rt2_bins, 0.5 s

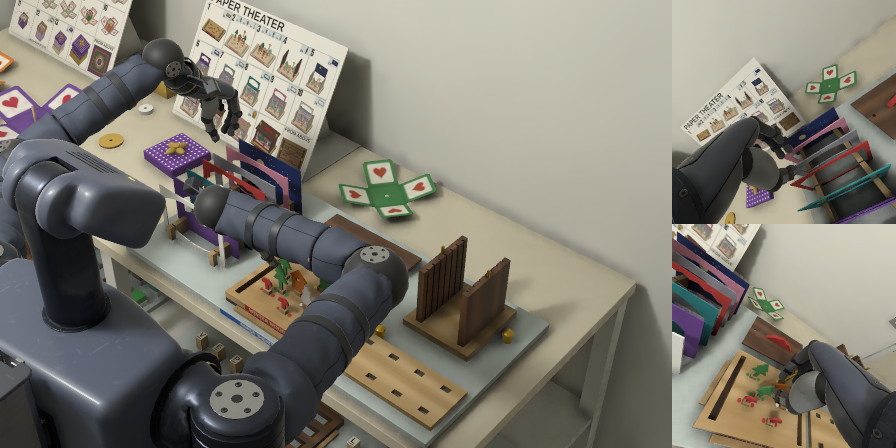R 550 93 927, 12 -2 -99, 96 -24 12, 5, tips 15 32 125, 16 61 125, 7 43 73, -10 40 66, -22 39 58. L 702 341 1011, 0 0 -100, -99 12 0, 16, tips 15 -31 124, 23 -63 125, 6 -62 125, -10 -40 66, -21 -39 59. Base. Camera -488 -757 2066, 64 45 -62, 57 -82 -1

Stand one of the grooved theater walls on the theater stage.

0 154 85 159 128 128 128 242 128 128 128 128 128 128 128 129 129 128 128 128 128 128 129 128 128 128 128 128 128 213 128 128 128 128 128 128 128 128 128 128 128 128 128 128 128 128 128 128
